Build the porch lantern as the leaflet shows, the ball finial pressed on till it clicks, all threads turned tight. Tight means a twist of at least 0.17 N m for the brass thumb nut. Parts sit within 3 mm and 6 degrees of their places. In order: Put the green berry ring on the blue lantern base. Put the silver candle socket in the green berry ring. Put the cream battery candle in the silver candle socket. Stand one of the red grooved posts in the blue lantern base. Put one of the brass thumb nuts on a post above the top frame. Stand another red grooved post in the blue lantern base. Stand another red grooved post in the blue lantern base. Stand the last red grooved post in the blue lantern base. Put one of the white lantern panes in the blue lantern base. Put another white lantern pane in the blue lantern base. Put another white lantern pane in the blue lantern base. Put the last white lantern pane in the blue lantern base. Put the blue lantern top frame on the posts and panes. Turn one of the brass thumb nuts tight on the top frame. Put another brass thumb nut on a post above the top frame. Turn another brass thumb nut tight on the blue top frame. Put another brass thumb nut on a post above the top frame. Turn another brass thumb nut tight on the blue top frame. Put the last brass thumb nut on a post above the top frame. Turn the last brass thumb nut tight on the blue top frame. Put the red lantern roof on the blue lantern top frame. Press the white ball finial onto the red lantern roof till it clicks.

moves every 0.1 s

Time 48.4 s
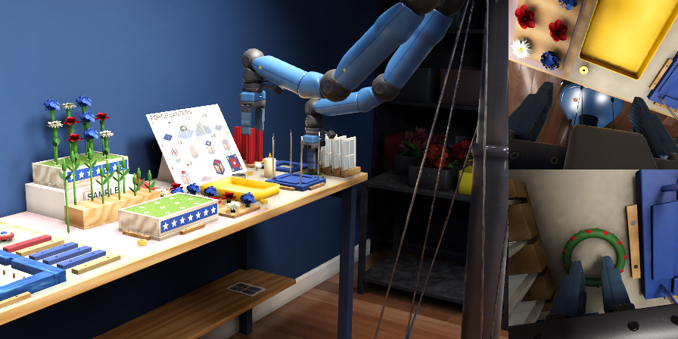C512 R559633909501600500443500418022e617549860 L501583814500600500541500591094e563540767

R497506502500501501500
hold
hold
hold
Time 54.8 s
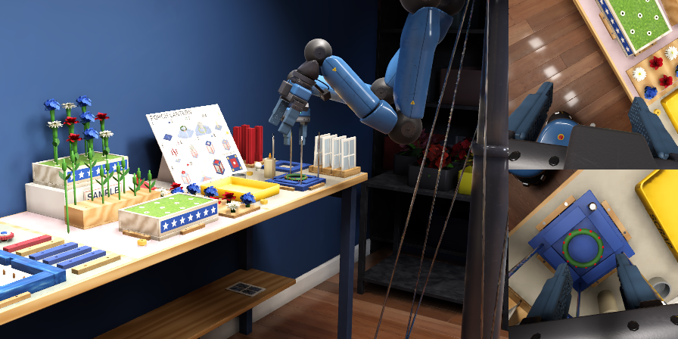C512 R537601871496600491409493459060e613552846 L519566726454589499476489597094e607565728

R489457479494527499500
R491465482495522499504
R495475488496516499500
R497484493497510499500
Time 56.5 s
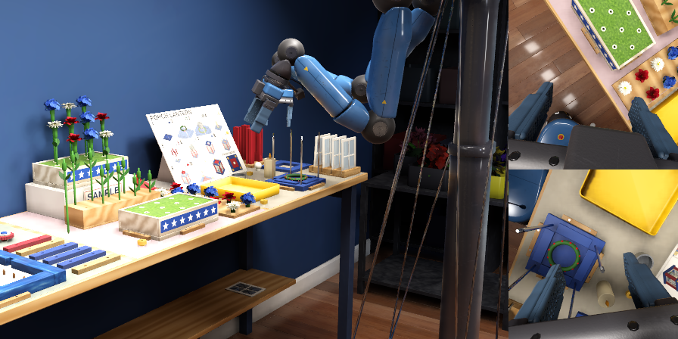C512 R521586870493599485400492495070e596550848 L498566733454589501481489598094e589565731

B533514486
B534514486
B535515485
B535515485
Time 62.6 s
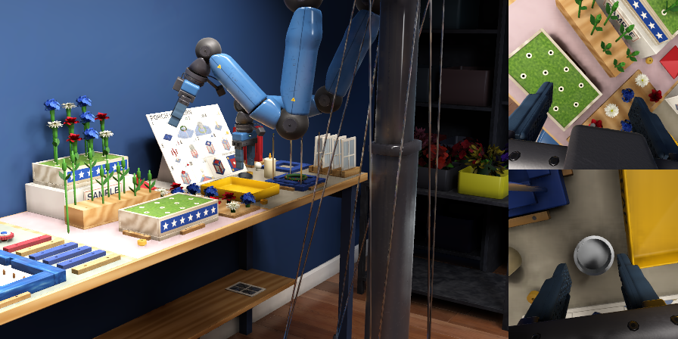C512 R493625878502600503442504419056e567559845 L442566760454589508495489599094e530565746

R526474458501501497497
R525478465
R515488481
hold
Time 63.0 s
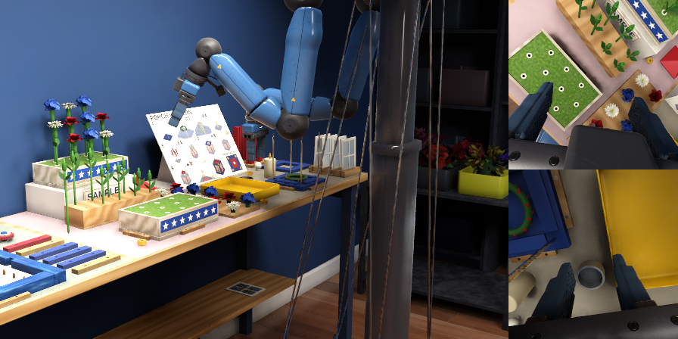C512 R504614862505600505441507419050e578563838 L442566760454589508495489599094e530565745

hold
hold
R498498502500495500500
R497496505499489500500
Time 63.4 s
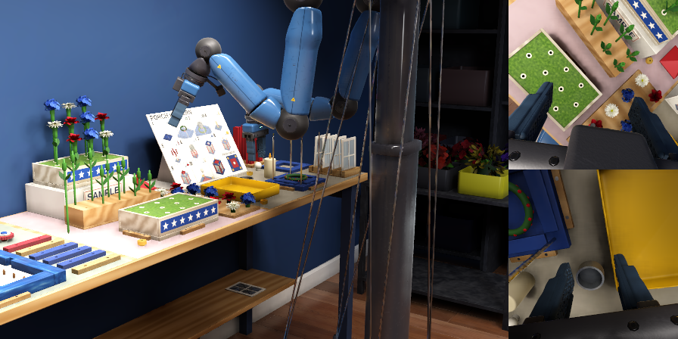C512 R504614862505600505444507418050e578563838 L442566760454589508495489599094e530565746

R495494509498483500500
R492493512498477501500
R490495515498472501500
R490497516498469500500
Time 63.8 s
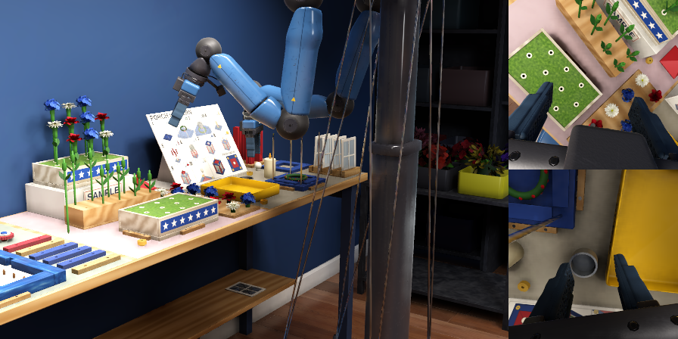C512 R500612867503600503474503403050e574562841 L442566760454589508495489599094e530565745

R489498516498468501500
R489500516498468501500
R490506516499469501500
R491515514499471501516
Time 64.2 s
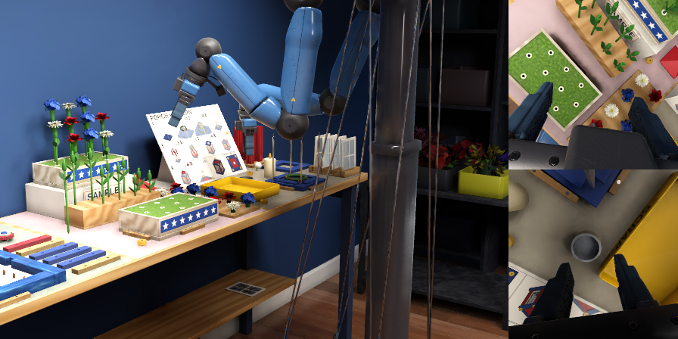C512 R495613874501600501522501403050e569560844 L442566760454589508495489599094e530565745

R494531510499480501500
R496542506500489501521
R499538502
R500526500
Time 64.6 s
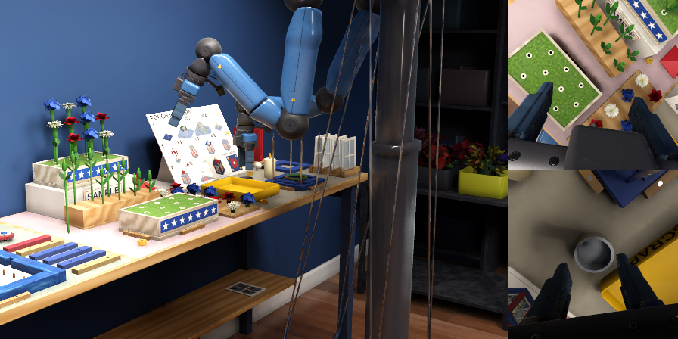C512 R493628877500600500542500409062e566559846 L442566760454589508495489599094e530565745

R500513499
hold
hold
hold
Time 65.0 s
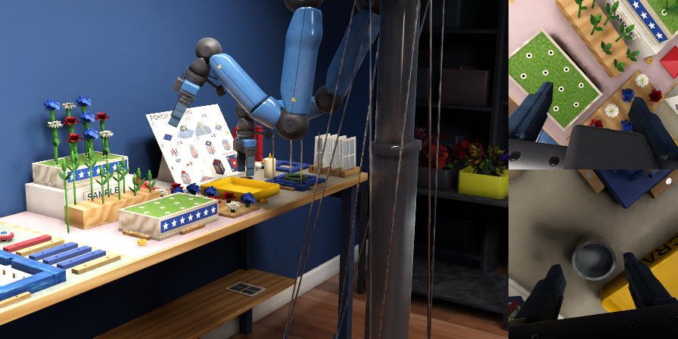C512 R493631877500600500542500409071e566559846 L442566760454589508495489599094e530565745

hold
hold
R501507500
R501513500
R500513500
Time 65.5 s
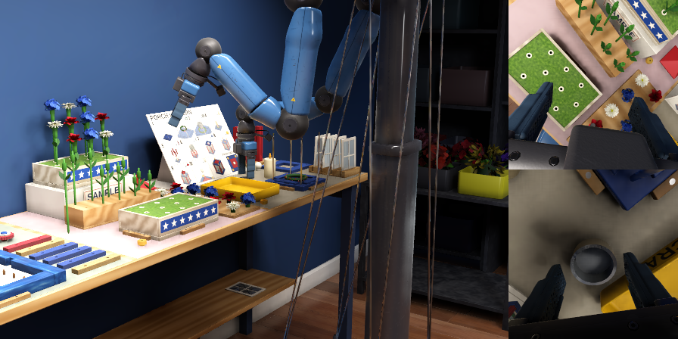C512 R494634877500600500542500409071e566558847 L442566760454589508495489599094e530565745

R500510500500499500476
R500506500
R500502500
hold
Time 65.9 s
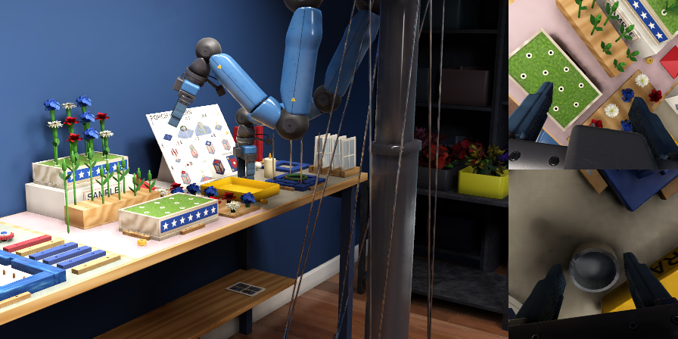C512 R493637877500600500542500409071e565558847 L442566760454589508495489599094e530565745

hold
hold
hold
hold
hold
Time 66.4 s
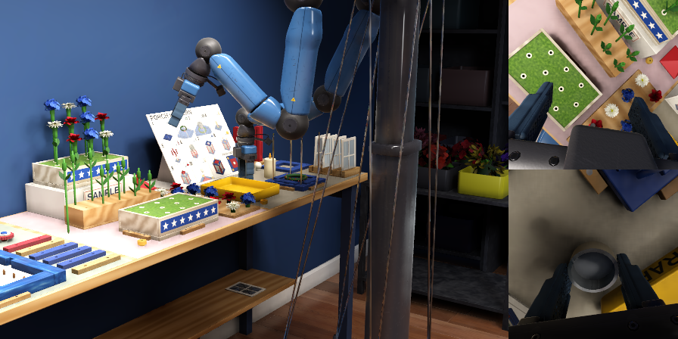C512 R493637877500600500542500409056e565558847 L442566760454589508495489599094e530565745

R505489504499502499500
R512477510498503498500
R522469519497505497500
R531465526496507496500
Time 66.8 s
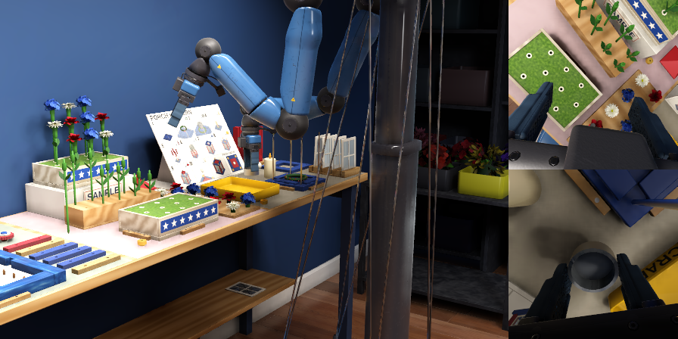C512 R499629882503600497538497408056e568559848 L442566760454589508495489599094e530565745

R539463525497510496500
R544464519498512497500
R548468507500514498500
R549472494502516500500
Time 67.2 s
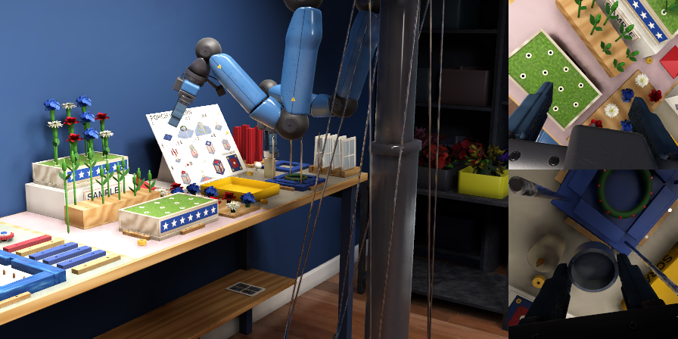C512 R520612890505600494518493402056e579562847 L442566760454589508495489599094e530565746

R543484479505522501500
R534498470506528501500
R527513473504532501500
R522522482502533501500
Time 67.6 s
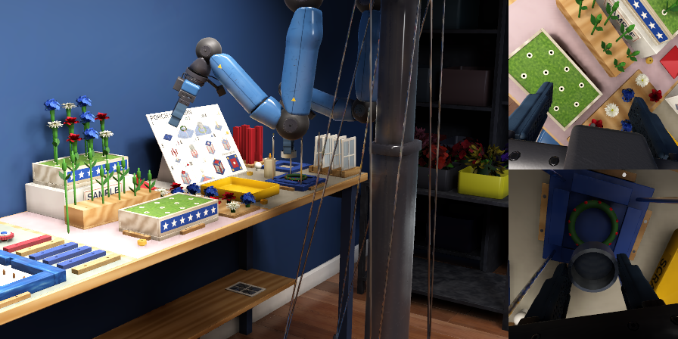C512 R534613879501600500475500403056e596566834 L442566760454589508495489599094e530565745

R517525491501529501500
R513523496500524501500
R510516498500517501500
R506509499500510500500
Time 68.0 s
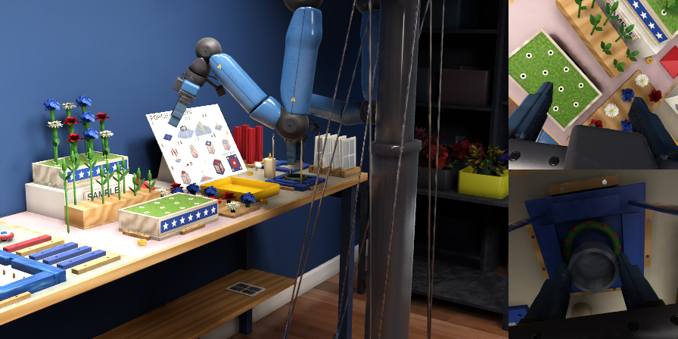C512 R540622877500600500445500416056e603565829 L442566760454589508495489599094e530565745

R503504500500505500500
hold
hold
hold
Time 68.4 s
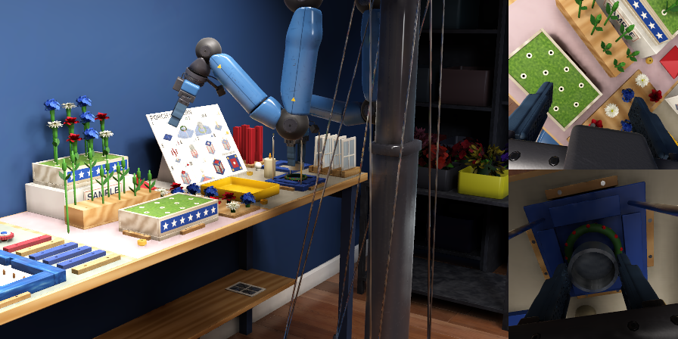C512 R540622877500600500443500418056e604565828 L442566760454589508495489599094e530565745

R499508501
R498516501
R499518500
R500517500
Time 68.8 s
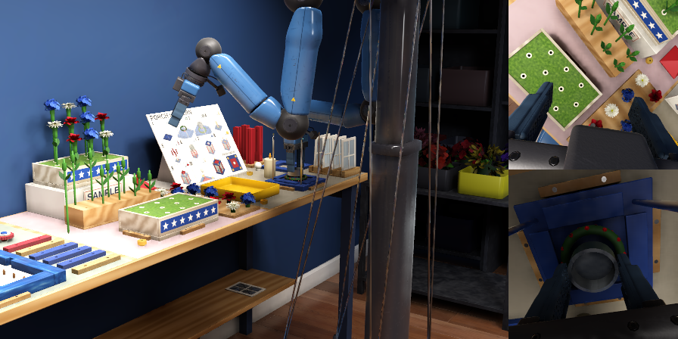C512 R540629877500600500443500418056e603565829 L442566760454589508495489599094e530565745

R500514500
R500510500
R500505500
hold
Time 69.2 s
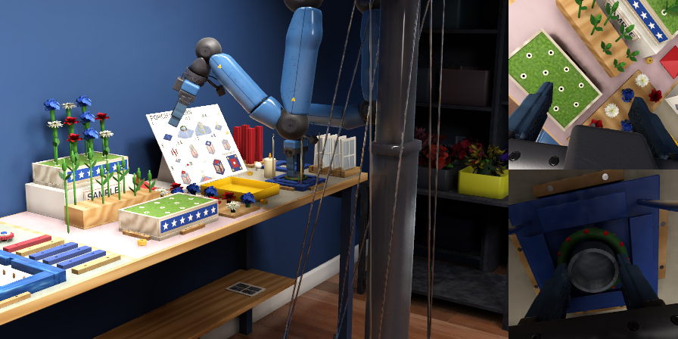C512 R540632877500600500443500418056e603565829 L442566760454589508495489599094e530565745

hold
hold
R500502500500500500511
hold
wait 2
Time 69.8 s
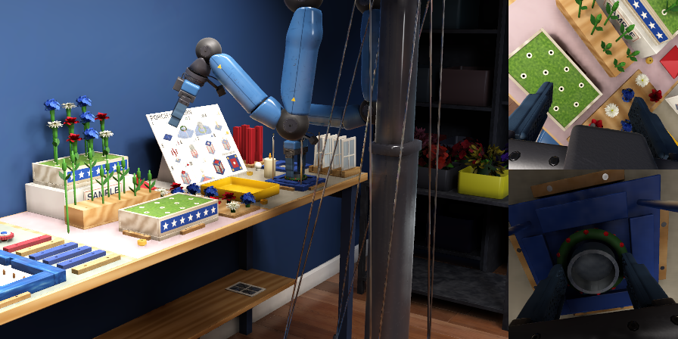C512 R540633877500600500443500418067e603565829 L442566760454589508495489599094e530565745

hold
hold
R501492499
R501478500
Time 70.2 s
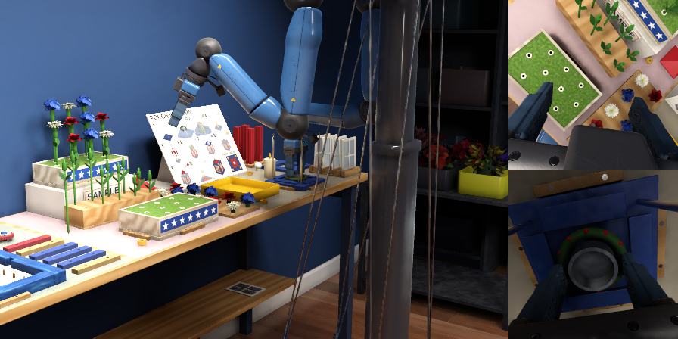C512 R540630877500600500443500418067e603565829 L442566760454589508495489599094e530565746

R505466506
R512459518
R518455526500501500500
R520454528500503500500
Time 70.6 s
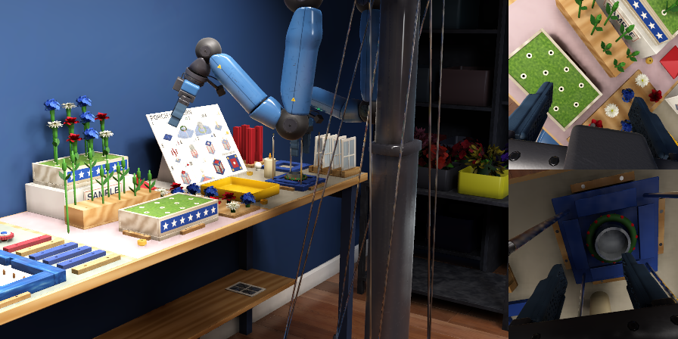C512 R545612886499600500442500418067e602565829 L442566760454589508495489599094e530565745

R504464528500508499500
R476481528500515499500
R456496529499519499500
R449504530500521500500
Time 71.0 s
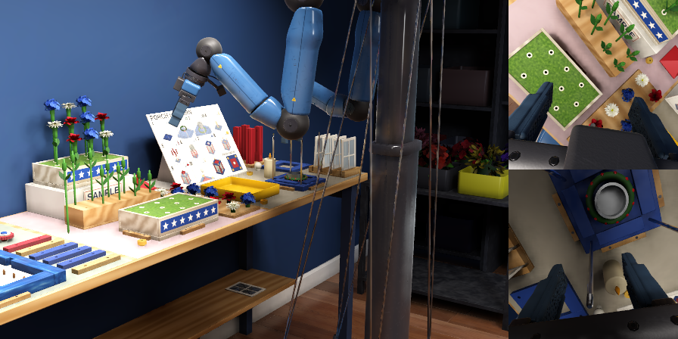C512 R537605896500600500427500431067e590565841 L443566760454589508495489599094e530565745

R453511527500520500494
R461518523500518500500
R471519517501514501492
R482516510501510501500
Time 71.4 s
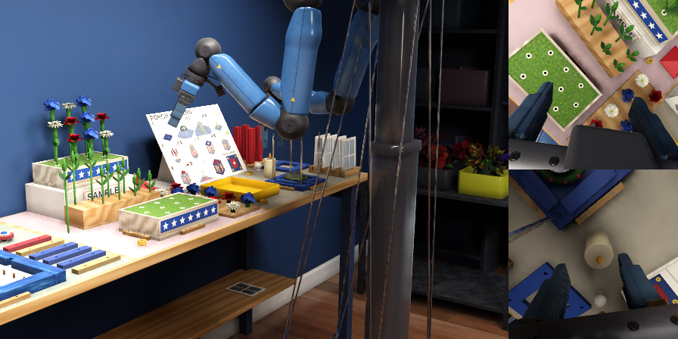C512 R519612907501600500412500453059e577561852 L442566760454589508495489599094e530565746

R490510505500506501500
R496504502
hold
hold
hold
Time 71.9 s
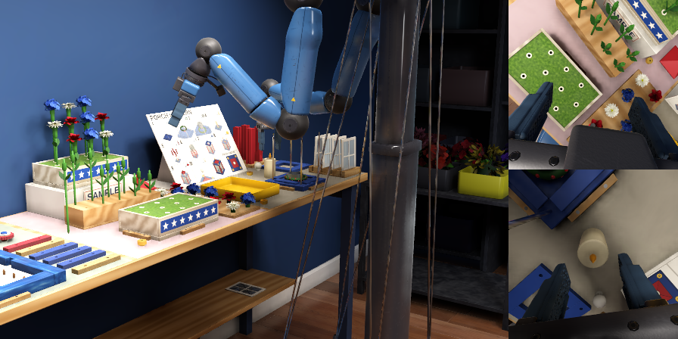C512 R516614908500600500409500458059e575560854 L442566760454589508495489599094e530565745

R501509499501500500500
R502518498
R501523498
R500523499
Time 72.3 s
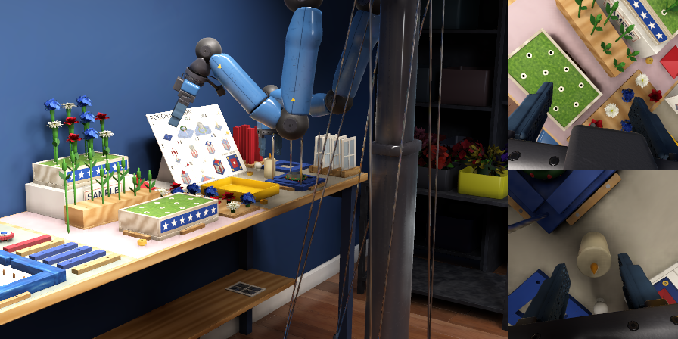C512 R516621907500600500409500458059e576560853 L442566760454589508495489599094e530565745

R500519500
R500513500501500500476
R500507500
R500503500
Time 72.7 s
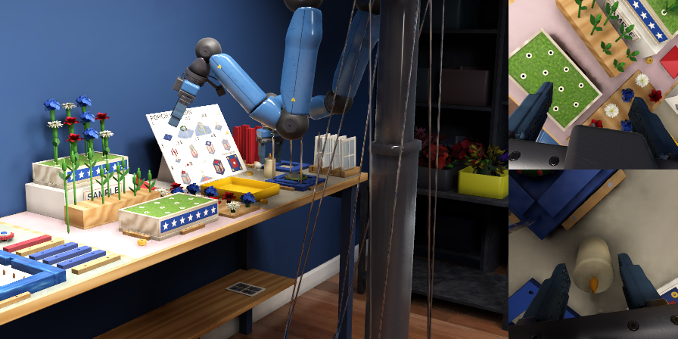C512 R516627907500600501409501458059e575560853 L442566760454589508495489599094e530565745

hold
hold
hold
R501490498499498500500
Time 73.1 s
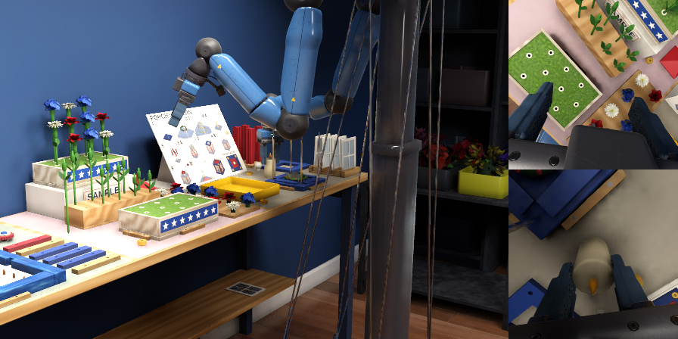C512 R516628907500600501409500458043e575560853 L442566760454589508495489599094e530565745

R502480495499496499500
R502473487499491497500
R504469477499486496500
R510469469499483497500
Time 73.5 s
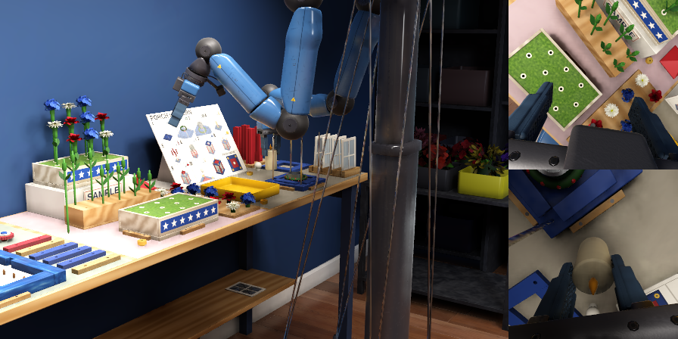C512 R517617902503600500416503446043e577561850 L442566760454589508495489599094e530565745

R518472464499482499500
R528481462499483502500
R535491464499484503500
R537502469500486502500
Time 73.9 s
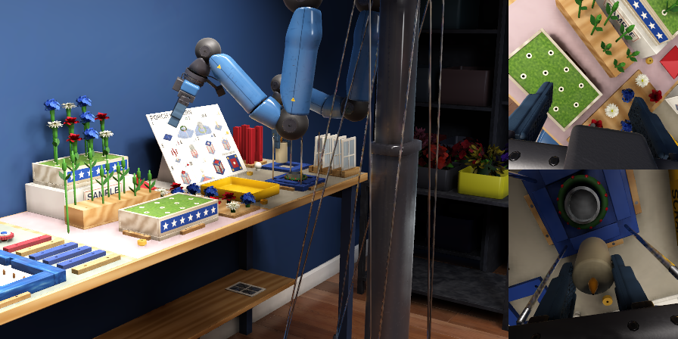C512 R527608888502600500430501428043e591565838 L442567760454589508495489599094e530565746

R534510475500489501500
R524512482499493501500
R514509489499496500500
R506505495500498499500
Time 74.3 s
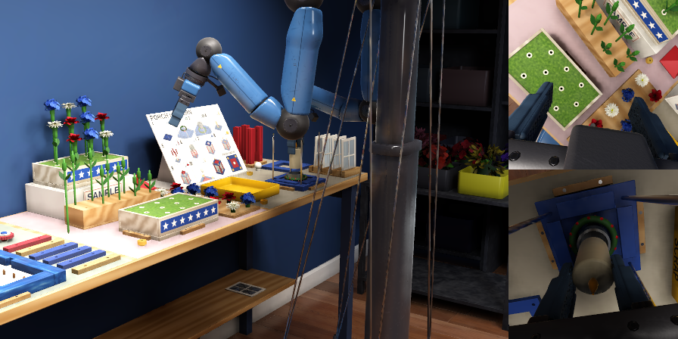C512 R540612878500600500442500419043e602565829 L442566760454589508495489599094e530565745

hold
R500500500
hold
R500500500
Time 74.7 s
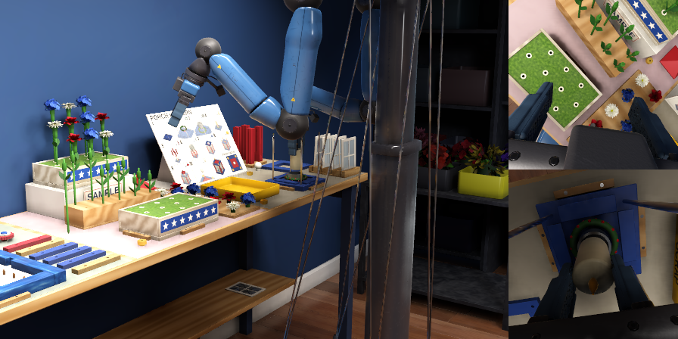C512 R540613877501600500442500418043e603565829 L442566760454589508495489599094e530565746

R499506500
R498513500
R499516500
R500515500
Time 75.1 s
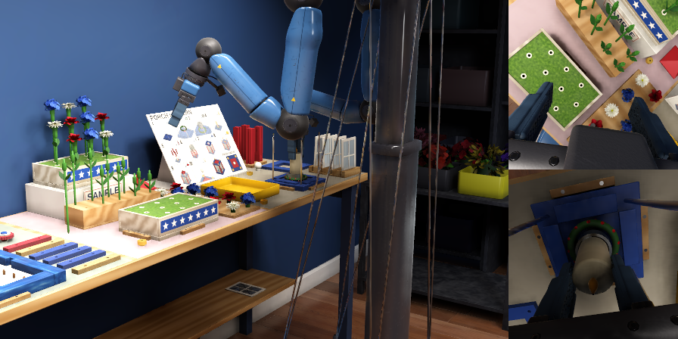C512 R540618877501600500442500418043e603565829 L442566760454589508495489599094e530565745

R500512500
R500508500
R500504500
hold
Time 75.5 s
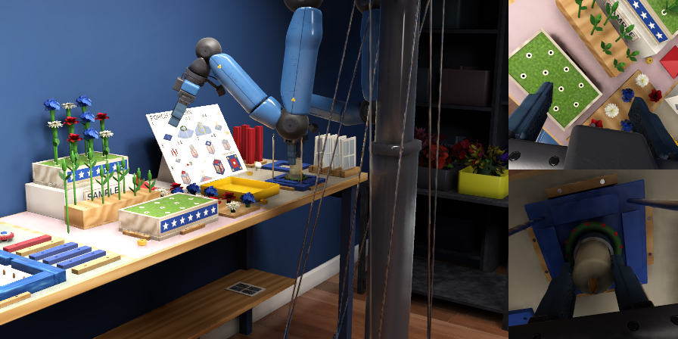C512 R540622877501600500442500418043e603565829 L442566760454589508495489599094e530565745

hold
hold
R500500500500500500513
hold
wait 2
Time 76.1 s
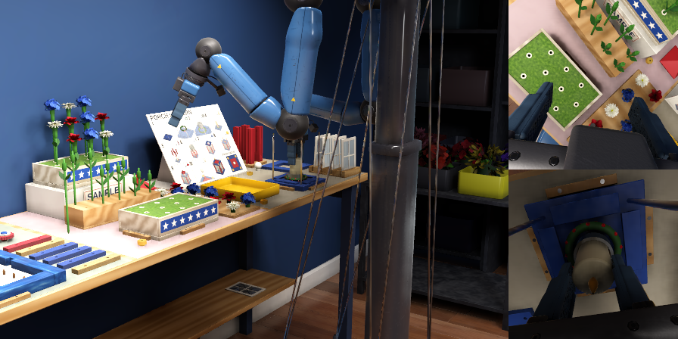C512 R540622877501600500442500418045e603565829 L442566760454589508495489599094e530565745

hold
hold
R500492500
R500478500
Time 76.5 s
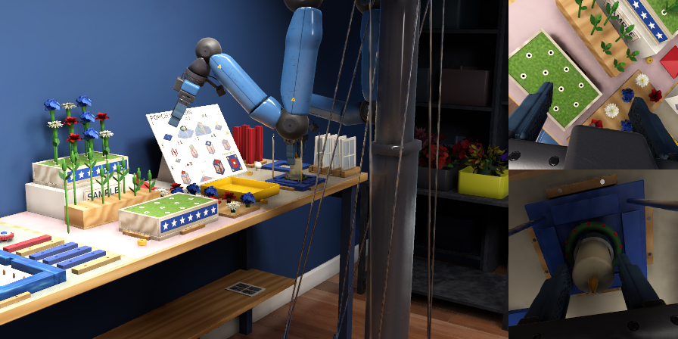C512 R540620877501600500442500418056e603565829 L442566760454589508495489599094e530565745

R500463500500500501500
R499450501501500502500
R498443503505500506500
R496443505509500510500
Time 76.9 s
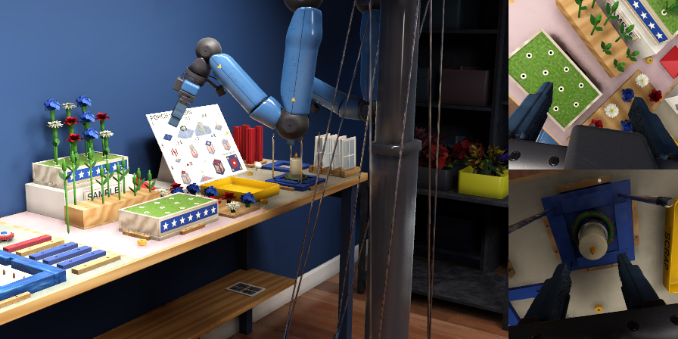C512 R539600878495600504442500418056e602565829 L442566760454589508495489599094e530565745

R491451515509500511500
R484463531508501509500
R478478544505501505500
R474491550
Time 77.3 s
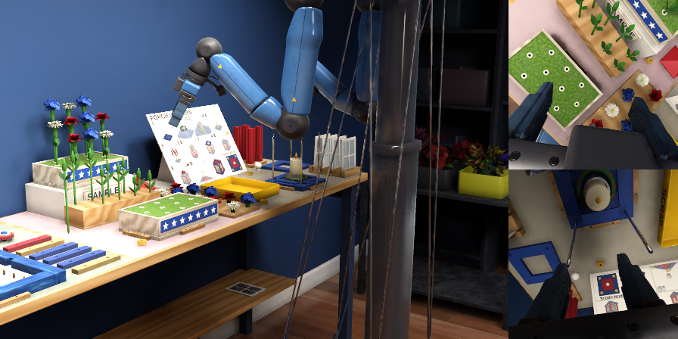C512 R533583890483597515442502419056e595565836 L443566760454589508495489599094e530565745

R473498552499500499500
R474500552498501497500
R475500551497501496500
R476500549496500496500
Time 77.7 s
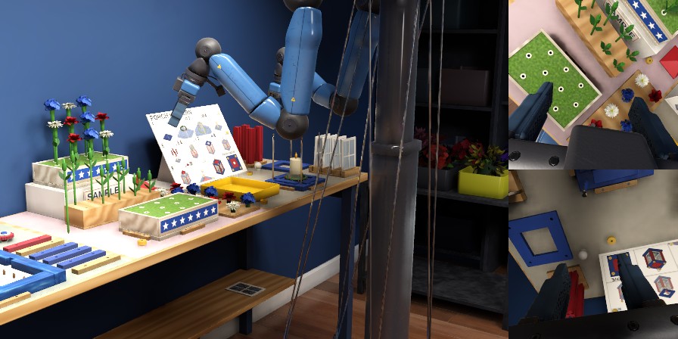C512 R521583913486598512441501419056e578561854 L442566760454589508495489599094e530565746

R476501549497500497500
R474504552499501500500
R473509553501501502493
R473515552502500503500
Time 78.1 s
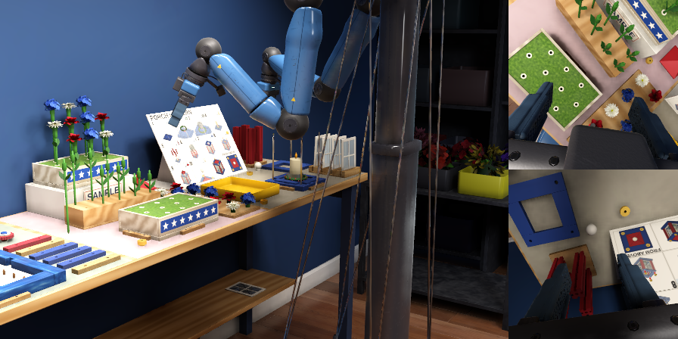C512 R509585936488599509440500420056e565550872 L442566760454589508495489599094e530565745

R474520549503500503488
R478522544503501503500
R481521538502501502491
R485516529502500502500
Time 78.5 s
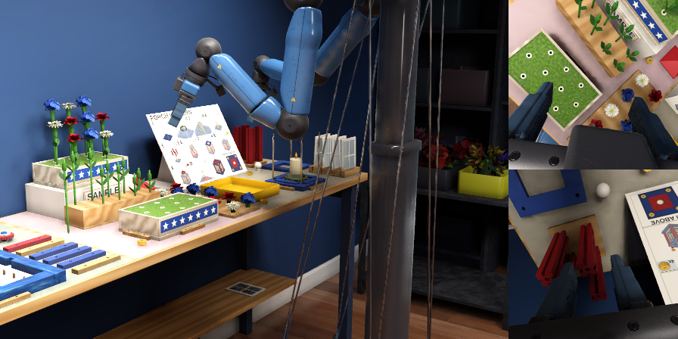C512 R499594955485598511440500420042e557536886 L442566760454589508495489599094e530565745

R489511519
R495506509
hold
hold
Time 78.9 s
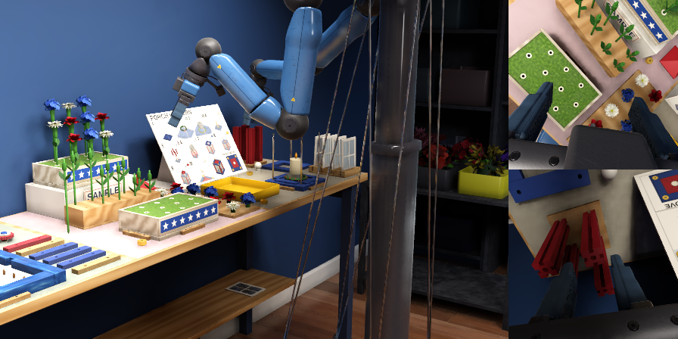C512 R496597961484598512440500420042e554529890 L442566760454589508495489599094e530565745

hold
hold
R499503500500496500500
R499507500500493500500
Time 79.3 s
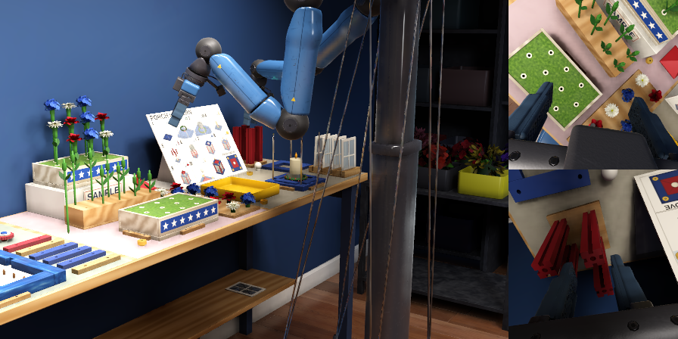C512 R496597960483598512441500419042e554529891 L442566760454589508495489599094e530565745

R500514500500494500500
R500519499500496500500
R500518500
R500513500500499500474
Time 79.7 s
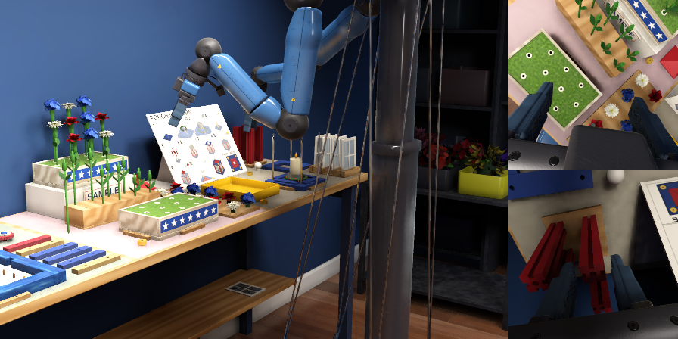C512 R496604960483598511448500415042e553526893 L442566760454589508495489599094e530565745

R500507500
hold
R500500500
hold
